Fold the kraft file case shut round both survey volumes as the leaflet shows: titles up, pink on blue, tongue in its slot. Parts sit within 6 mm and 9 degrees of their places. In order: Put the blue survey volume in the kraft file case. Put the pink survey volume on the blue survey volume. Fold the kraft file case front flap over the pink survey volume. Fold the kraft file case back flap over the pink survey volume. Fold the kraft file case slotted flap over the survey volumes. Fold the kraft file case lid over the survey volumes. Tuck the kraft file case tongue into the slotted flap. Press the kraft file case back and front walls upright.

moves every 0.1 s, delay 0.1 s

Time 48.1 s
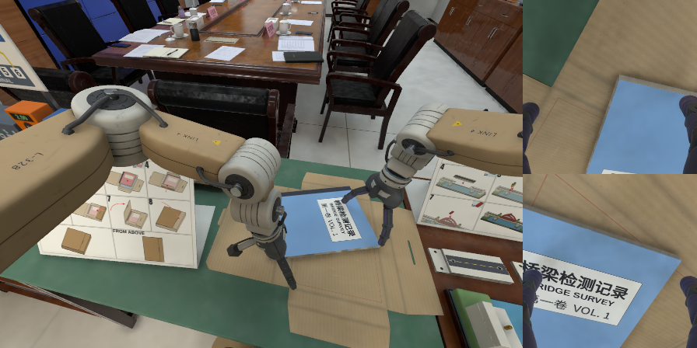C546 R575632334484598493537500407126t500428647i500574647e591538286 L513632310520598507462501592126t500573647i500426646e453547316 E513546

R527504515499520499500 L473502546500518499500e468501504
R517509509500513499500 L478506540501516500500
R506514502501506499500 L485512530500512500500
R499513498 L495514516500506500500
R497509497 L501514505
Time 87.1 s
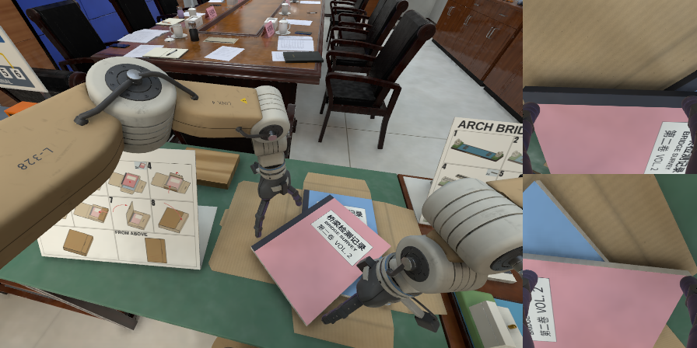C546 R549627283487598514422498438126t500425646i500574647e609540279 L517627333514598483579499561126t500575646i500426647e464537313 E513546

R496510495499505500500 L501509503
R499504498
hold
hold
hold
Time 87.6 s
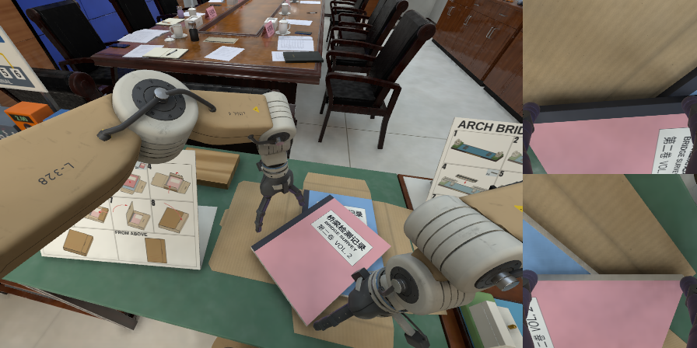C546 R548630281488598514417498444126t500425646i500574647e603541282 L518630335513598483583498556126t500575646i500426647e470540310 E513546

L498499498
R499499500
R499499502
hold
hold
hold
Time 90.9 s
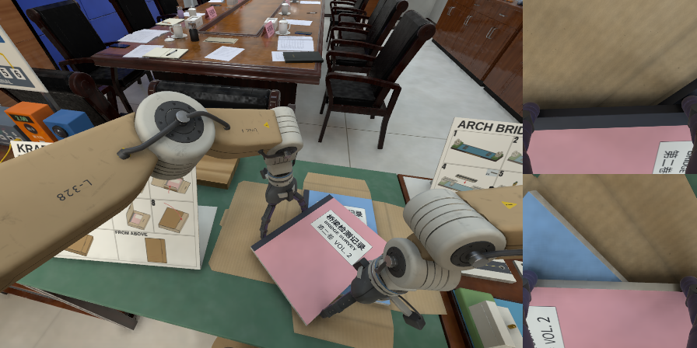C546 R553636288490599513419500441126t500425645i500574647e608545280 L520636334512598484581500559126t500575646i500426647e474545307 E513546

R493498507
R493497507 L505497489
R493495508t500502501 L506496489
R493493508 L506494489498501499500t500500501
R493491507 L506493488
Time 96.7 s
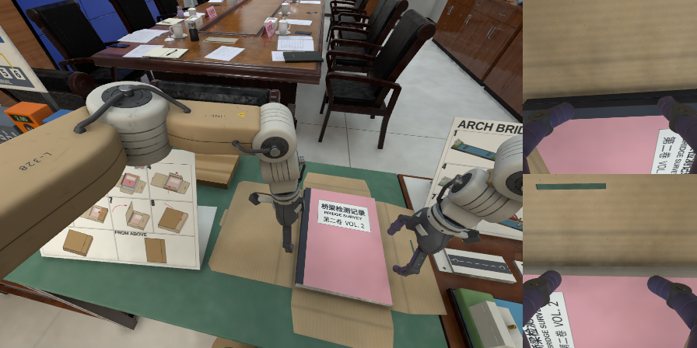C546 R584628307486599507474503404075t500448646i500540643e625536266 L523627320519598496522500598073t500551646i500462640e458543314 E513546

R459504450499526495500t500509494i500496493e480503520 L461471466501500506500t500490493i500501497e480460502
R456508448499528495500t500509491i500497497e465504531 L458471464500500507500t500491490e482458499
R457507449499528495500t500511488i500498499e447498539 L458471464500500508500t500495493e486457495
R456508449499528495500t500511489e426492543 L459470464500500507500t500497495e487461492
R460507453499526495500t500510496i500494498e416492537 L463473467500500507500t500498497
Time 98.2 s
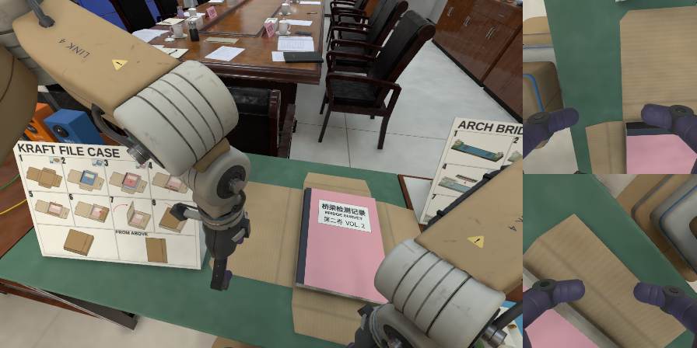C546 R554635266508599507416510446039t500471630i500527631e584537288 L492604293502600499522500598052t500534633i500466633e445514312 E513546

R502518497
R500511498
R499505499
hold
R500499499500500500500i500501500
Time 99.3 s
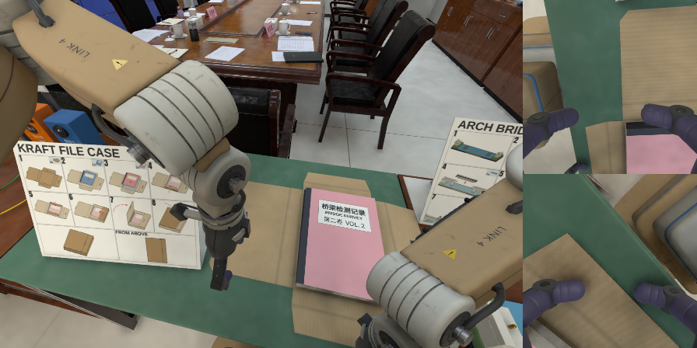C546 R556643265508600505417510445039t500471630i500527630e586545287 L492603293502600499522500598052t500534633i500466633e445514312 E513546

R501499506
hold
hold
R500498501
R500497501i500498500
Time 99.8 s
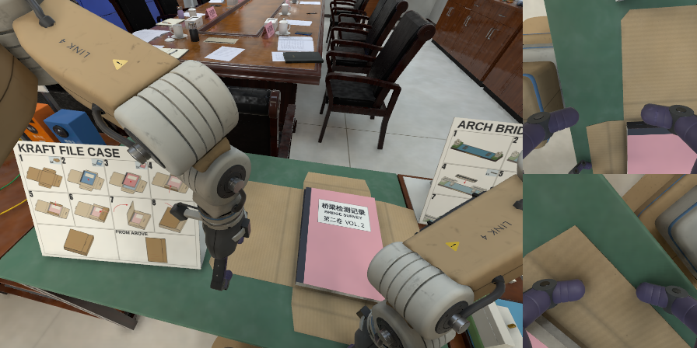C545 R556643268508600505417509445041t500471630i500529631e588545287 L492603293502600499522500598052t500534633i500466633e445514313 E513546

R500496501
R500495501
Ri500496499
R499497500
R499498497i500495499
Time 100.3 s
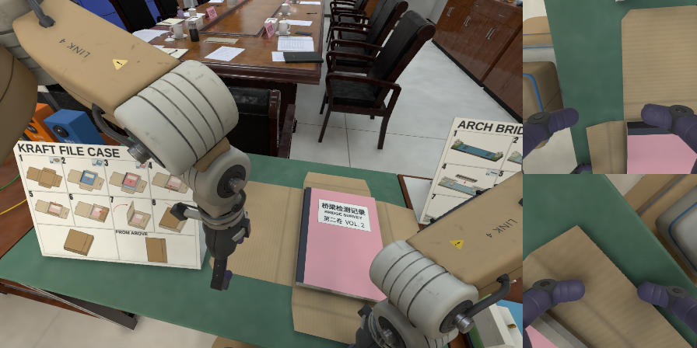C545 R557642268508600505417510445042t500471630i500531632e588543287 L492603293502600499522500598052t500534633i500466633e445514313 E513546

R498499494i500495498
R499501493i500495498
R499503495i500499500
R500503498i500502501
R500502500
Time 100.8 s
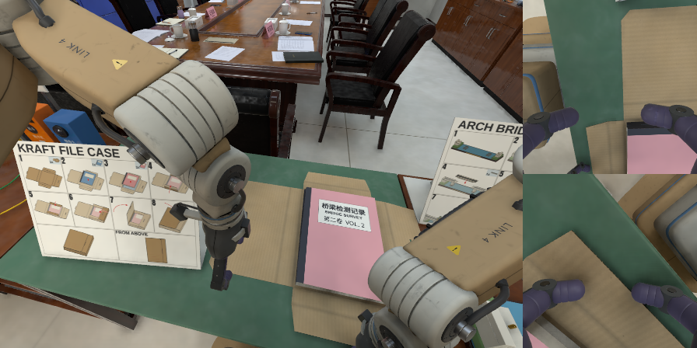C546 R556642266508600506417510445037t500471630i500525630e587545287 L492604293502600499522500598052t500534633i500466633e445514312 E513546

R500501502
R501500504i500501500
R501499506
R501499506
hold
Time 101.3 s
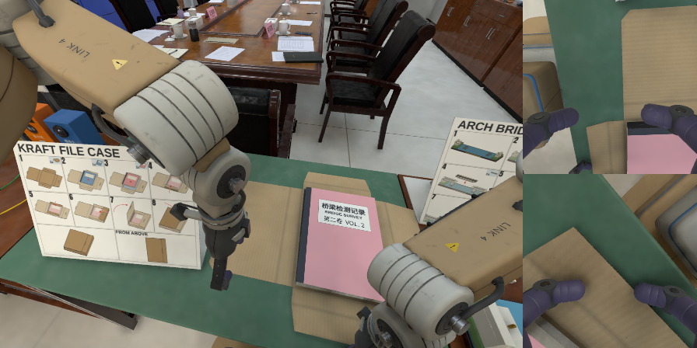C546 R557643268508600505417510445040t500471630i500528630e588545287 L492603293502600499522500598052t500534633i500466633e445514313 E513546

R500499502
R500498502499500502500
R501495502497500504500
R501492502496501507500i500498500
R501489502495501509500
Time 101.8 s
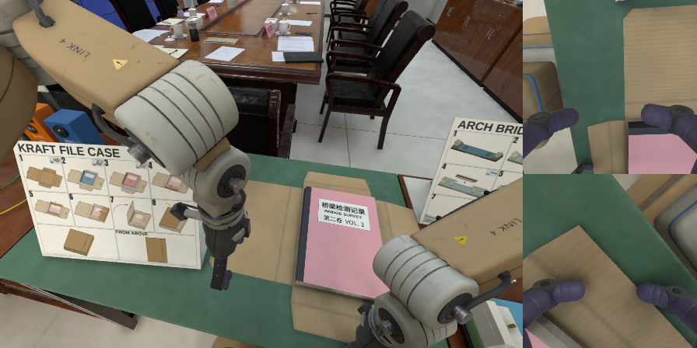C545 R557642269506600503417506444042t500471630i500530631e593544286 L492604293502600499522500598052t500534633i500466633e445514313 E513546

R501486504493501511500i500496500
R502484506492500513500i500496499
R502483509491500515500i500495499
R502483511490500516500i500495498
R503484513490501515500i500494498e530494478
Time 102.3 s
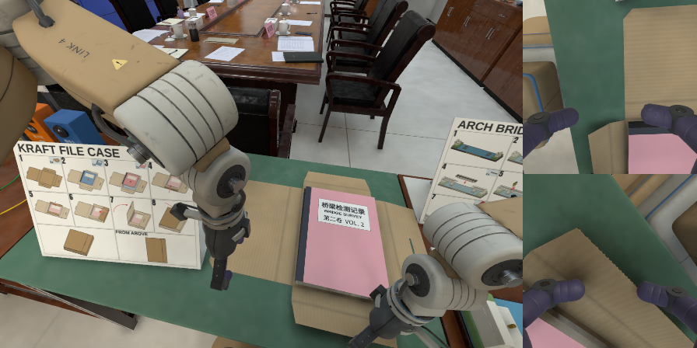C545 R557636271486598490418483445042t500471630i500530632e613540277 L492603293502600499522500598052t500534633i500466633e445514313 E513546

R503486514491501515500
R503488514492501514500i500494498
R502491513493501512500i500493498
R502495508496501507500i500493498
Ri500493497
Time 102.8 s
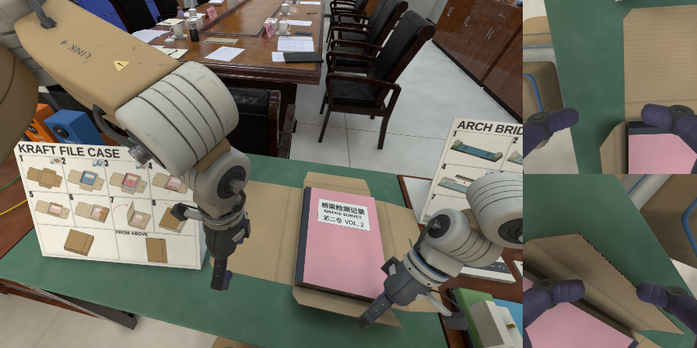C545 R558630277463590475425455450042t500471630i500530631e624539269 L492604293502600499522500598052t500534633i500466633e445514313 E513546

R500499501
R500499500500500500500
Ri500493498
hold
R500501499
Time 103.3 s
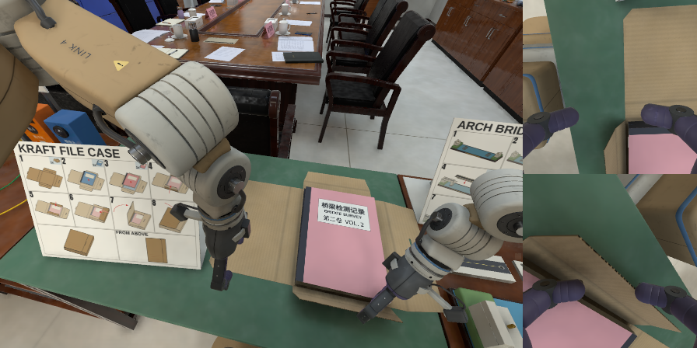C545 R558629278461588474427452451040t500471630i500528630e624540268 L492604293502600499522500598052t500534633i500466633e445514313 E513546

R498504495497501504500
R497508492494501508500
R498509491496501505500
R498509492501500499500
R498508493503500497500
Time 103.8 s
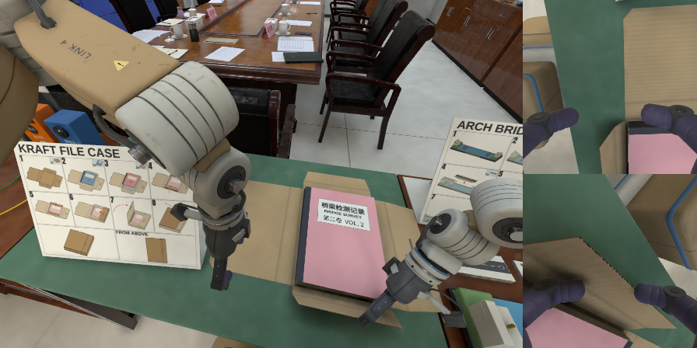C545 R557631275454584469430445454040t500471630i500528630e625543267 L492604293502600499522500598052t500534633i500466633e445514313 E513546

R498508494
R499507497499501500500
R500506499497501503500t500501500i500494499
R500505501496501505500
R500503501497501505500
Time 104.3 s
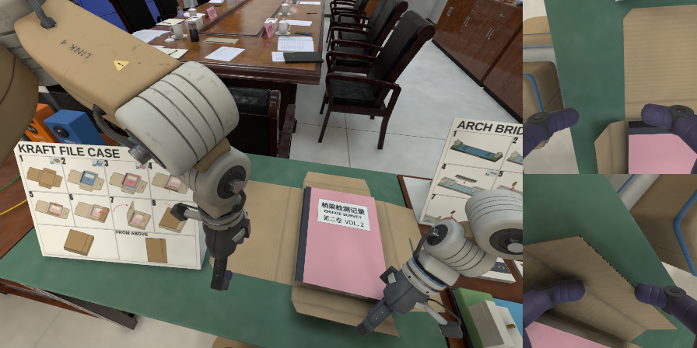C545 R556635273455584470430446453040t500471630i500528630e626546267 L492604293502600499522500598052t500534633i500466633e445514313 E513546

R499501501498501503500
Ri500493498
hold
hold
R501496507502500497500t500499501
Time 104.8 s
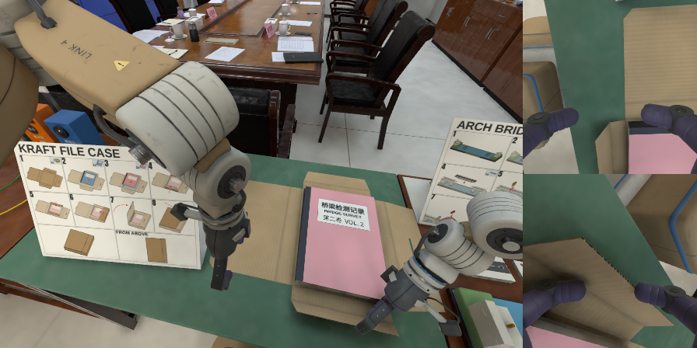C545 R556636273452582468432442455039t500472630i500528631e626547266 L492604293502600499522500598052t500534633i500466633e445514313 E513546

R502491513504500492500
R503488518508500488500
R503488519510500485500
R502492513507500489500t500500499
hold
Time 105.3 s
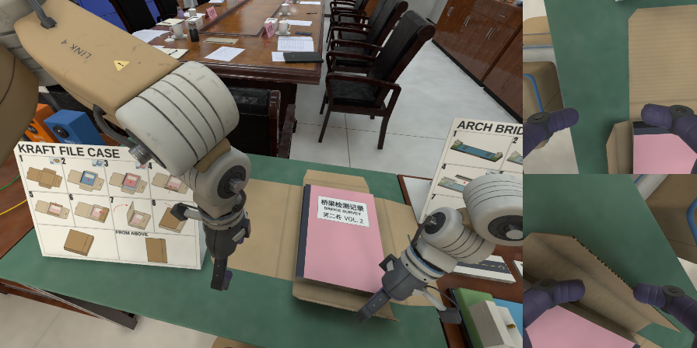C545 R558632280464591477424458450039t500471631i500527630e623541270 L492604293502600499522500598052t500534633i500466633e445514313 E513546

R500500501i500496499
Ri500497499
R500500499i500498500
hold
R500499501501500498500i500499500
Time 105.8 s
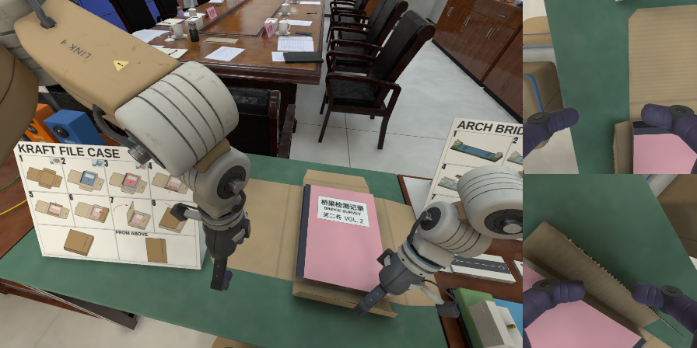C546 R558631281468592479423462449037t500472630i500525629e621539271 L492604293502600499522500598052t500534633i500466633e445514313 E513546

R503499513505500491500i500499500e485489512
R506499526510499484500i500499500
R505502527513499481500i500499501
R502504520513500481500i500500501
R501507511511500483500
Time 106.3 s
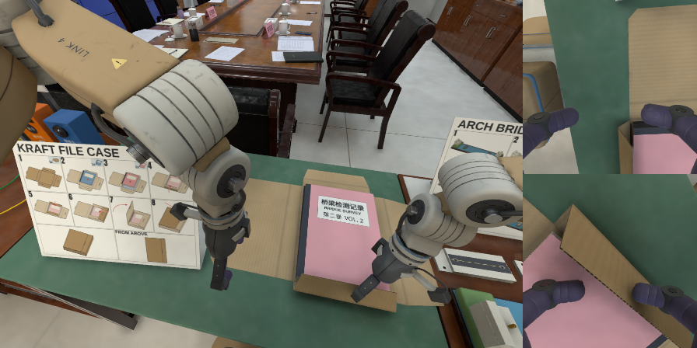C546 R561631289485598489418481445038t500471630i500526630e613534276 L492603293502600499522500598052t500534633i500466633e445514312 E513546

R500507506509500486500
R499508502506500491500i500501501
R499507501504500495500
R500504499
R500501499
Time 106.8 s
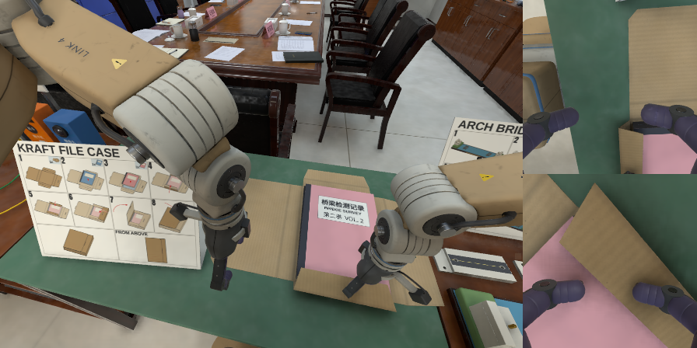C546 R562635293505600503417506444038t500471630i500527631e601534283 L492603293502600499522500598052t500534633i500466633e445514312 E513546

Ri500501500
Ri500501500
R499500499500501500500
R500500498500505501500
R500500497500511501500
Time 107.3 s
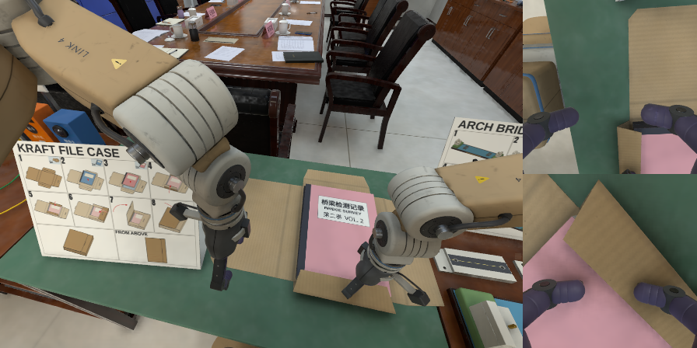C546 R562636293506600503417507445039t500471630i500527630e600535283 L492603293502600499522500598052t500534633i500466633e445514312 E513546

R501500496499515501500i500501501
R501499496499518501500
R501499496499519501500
R500500495500520501500
R500500495500520502500
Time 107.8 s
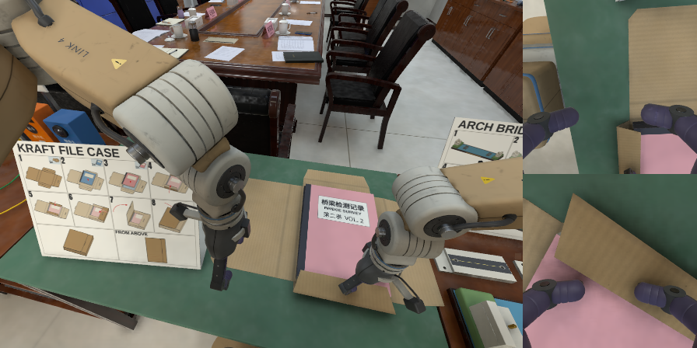C546 R562636292504600501405504468040t500471630i500528631e602537282 L492603293502600499522500598052t500534633i500466633e445514312 E513546

R499500495500520502500e505502499
R499500495500520501500
R499500495500520501500
R499500495500519502500t500500501
R499500496500517502500
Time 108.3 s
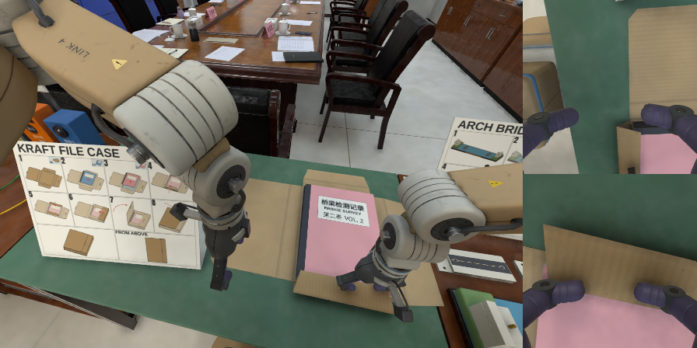C546 R562637290501600500400501503039t500471630i500527630e605538281 L492603293502600499522500598052t500534633i500466633e445514312 E513546

R499499497500510501500
hold
R502495496i500501501
R503491492
R501490488
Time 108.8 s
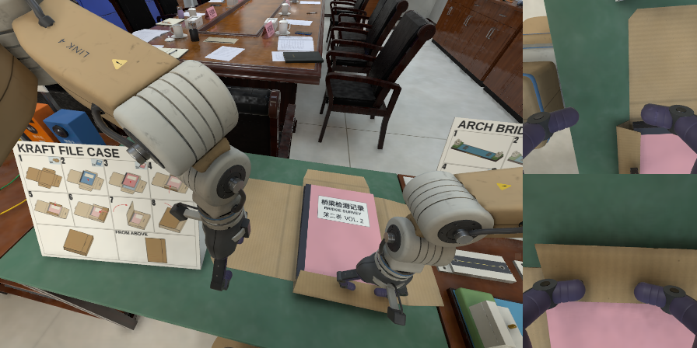C546 R562636289499600500402499519040t500471630i500528631e607539280 L492603293502600499522500598052t500534633i500466633e445514312 E513546

R498492485
R497497484
R496502483
R496509483
R497513485i500500499
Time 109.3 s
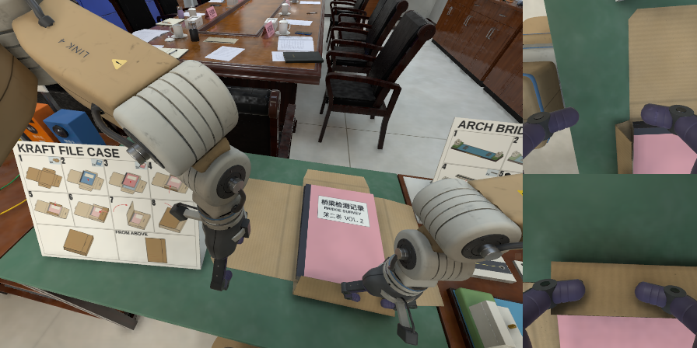C546 R562634282499600500402499519040t500471630i500529631e608538280 L492603293502600499522500598052t500534633i500466633e445514312 E513546

R498517489i500499499
R498517493
R498512491e494508502
R497506489e497503502
R498502493e498504500
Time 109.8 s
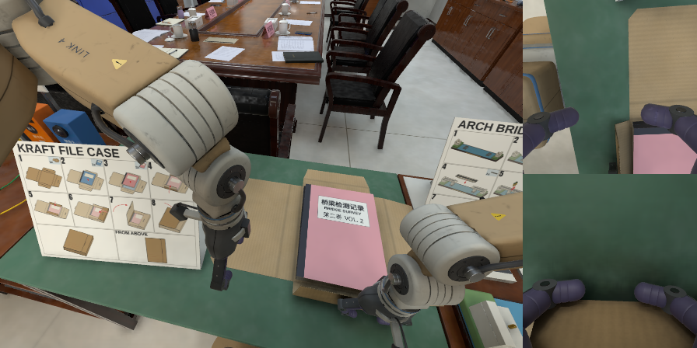C546 R561642276500600500402500519040t500471630i500528631e606544281 L492603293502600499522500598052t500534633i500466633e445514312 E513546

R499501498
hold
R500499500
hold
hold
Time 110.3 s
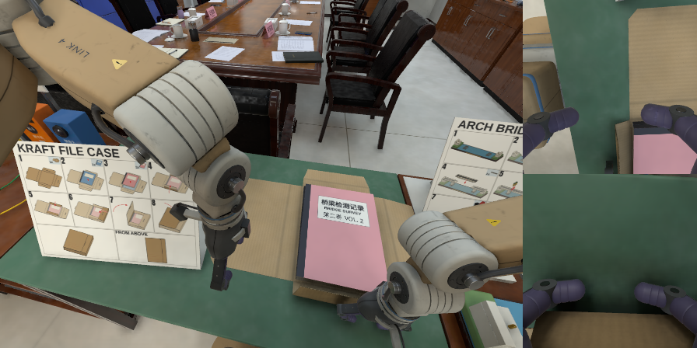C546 R560643275499600500402500519040t500471630i500528631e605546281 L492603293502600499522500598052t500534633i500466633e445514312 E513546

R500499502
R501499505
R501499506
R501499505
R501498504
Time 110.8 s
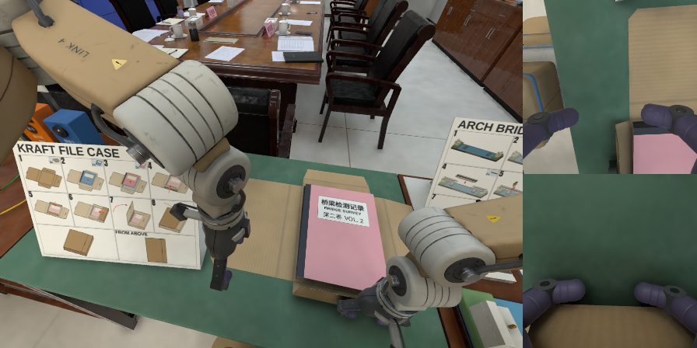C546 R561643277499600500402500519040t500471630i500528631e606545281 L492603293502600499522500598052t500534633i500466633e445514312 E513546

R500497504
R501493506t500500499
R501488508
R502485510
R502485511
